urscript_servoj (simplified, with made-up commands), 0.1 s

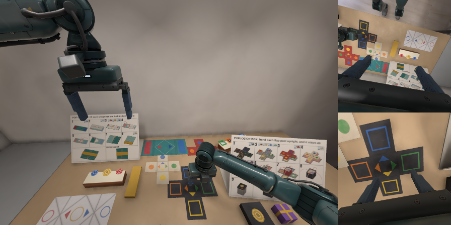R joints 41 38 -60 105 53 -95 55, 411 -169 874, 0 -1 -100, 1 -100 1, 76. L joints 133 37 -102 101 -54 98 -117, 390 146 1276, 0 0 -100, 0 100 0, 110. Torso joints 480. Base. Camera 119 -6 1433, 86 -6 -50, -6 -100 0
right: servoj([0.7203, 0.6554, -1.0493, 1.8266, 0.9265, -1.6633, 0.9555])
right: rq_move(79)
left: servoj([2.3248, 0.6511, -1.7783, 1.7657, -0.9417, 1.7165, -2.0424])
left: rq_move(0)
set_torso([0.480])
set_base([0.000, 0.000, 0.0000])

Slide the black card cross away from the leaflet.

right: servoj([0.7595, 0.5590, -1.0962, 1.7250, 0.9020, -1.6452, 0.9662])
right: rq_move(85)
left: servoj([2.3254, 0.6504, -1.7776, 1.7650, -0.9404, 1.7170, -2.0419])
